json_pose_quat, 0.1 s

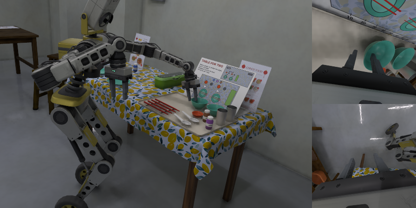R 270 -400 247, 8 -5 -100, -84 53 -9, 56. L 635 176 50, 26 -21 -94, 72 -60 34, 40. Base. Camera 467 -1417 646, -4 92 -38, 99 8 9
{"right": {"position": [0.270, -0.400, 0.247], "rotation": [0.024, -0.485, 0.873, -0.041], "gripper": 0.056}, "left": {"position": [0.635, 0.176, 0.050], "rotation": [0.154, 0.892, 0.418, 0.074], "gripper": 0.040}, "base": [0.000, 0.000, 0.000]}

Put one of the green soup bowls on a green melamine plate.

{"right": {"rotation": [0.025, -0.485, 0.873, -0.041]}, "left": {"position": [0.635, 0.176, 0.049], "rotation": [0.153, 0.892, 0.418, 0.074]}}
